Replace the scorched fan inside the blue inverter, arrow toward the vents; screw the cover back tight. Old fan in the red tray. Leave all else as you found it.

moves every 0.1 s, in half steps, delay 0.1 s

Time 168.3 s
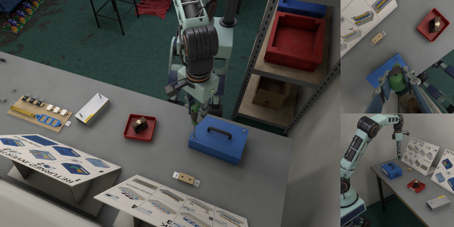C558 R511657348500600500428500569030e498584435

R503508496500594500500
R503508496500614500500e518496500
R503508496500616500500
R500508496500616500500
R499508494502616499500
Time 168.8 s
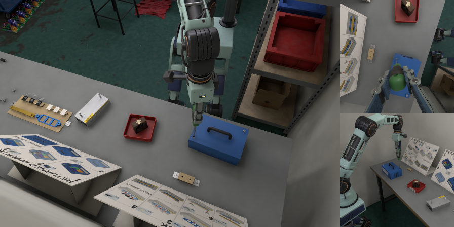C558 R512658348500600500499500600030e502582435

R500508496502618499500
R498508496500616500500
R498508496500618500500
R496508497502620499500
R496508497502618499500
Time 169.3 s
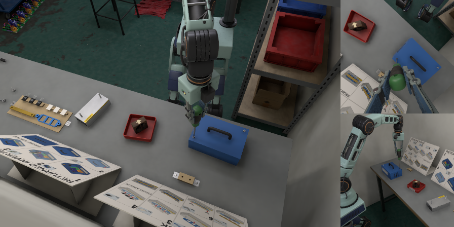C558 R511658347500600500588500547030e508581434

R497506499502620499500
R497508499502616499500
R498508501502618499500
R498508501502620499500
R499508503502616499500
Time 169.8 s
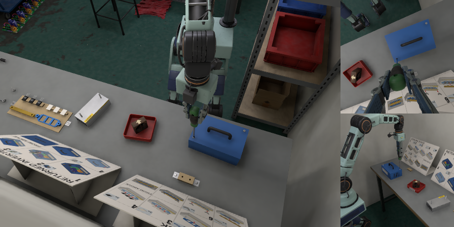C558 R510658346500600500581500442030e513581434

R499508503502618499500
R499508503500618500500e510496502
R499508503502618499500e511496504
R499508503501618497500
R502508504500618500500
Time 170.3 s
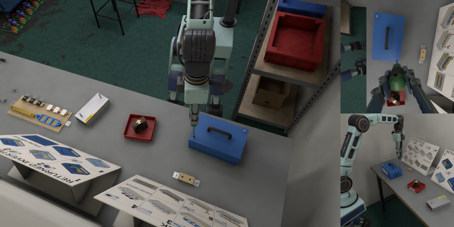C558 R509658347500600500486500401030e517580434

R504506503500610500500
R503506501500570500500
hold
hold
hold
